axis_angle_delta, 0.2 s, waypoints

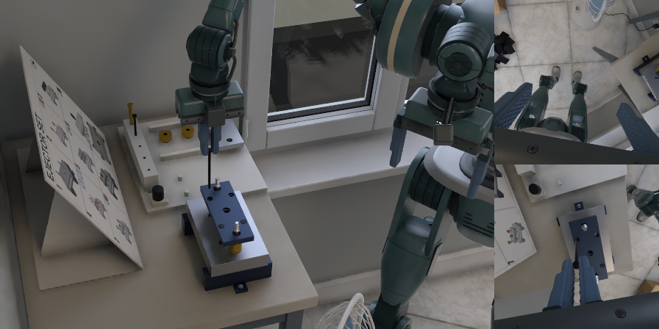R 366 -441 237, 0 1 -100, -75 66 0, 8. L 385 -35 389, 0 0 -100, 0 -100 0, 110. Base. Camera 1318 185 1171, -66 -38 -65, -53 85 4

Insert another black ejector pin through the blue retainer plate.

right position: 0.2 0.3 -2.2; rotation: 0.03 -0.86 0.51 0.5; gripper: 0.0
left position: 0.1 0.0 -0.1
base: 0.0 0.0 0.0
